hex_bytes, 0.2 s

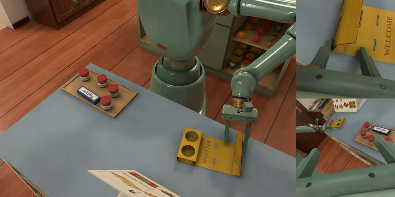R -269 474 1029, 40 34 -85, -89 36 -27, 110. L 271 768 487, -12 75 -65, -95 10 29, 53. Base. Camera 1568, -3 74 67, 100 4 0

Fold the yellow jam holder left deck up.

80080080080080080000081681A7EA8BC7FD8948ED800800800
